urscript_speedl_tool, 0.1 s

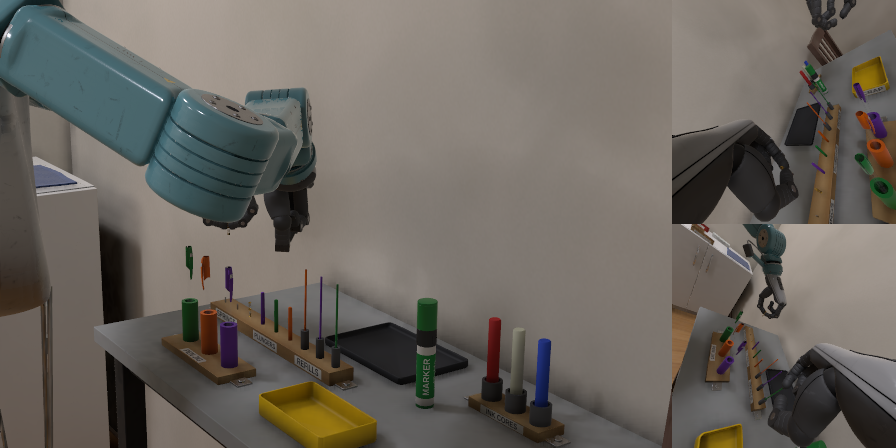R -57 388 1338, 2 99 10, 15 -10 98, 4, tips 17 33 106, 18 61 108, 7 43 74. L -154 444 1623, 10 100 -1, -98 10 17, 0, tips 17 -37 106, 19 -51 108, 6 -44 66. Base. Camera 1384, 0 26 97, 100 -1 0

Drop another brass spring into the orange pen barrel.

speedl(in_tool([0.000, 0.000, 0.000, 0.00, 0.00, 0.00]), a=5) # right
rq_move(244) # right
set_thumb([0.000, 0.000, 0.000]) # right
set_index([0.000, 0.000, 0.000]) # right
set_middle([0.000, 0.000, 0.000]) # right
speedl(in_tool([0.187, 0.005, -0.035, -0.01, -0.11, -0.32]), a=5) # left
rq_move(255) # left
set_thumb([0.000, 0.000, 0.000]) # left
set_index([0.000, 0.000, 0.000]) # left
set_middle([0.000, 0.000, 0.000]) # left
set_base([0.000, 0.000, 0.00])
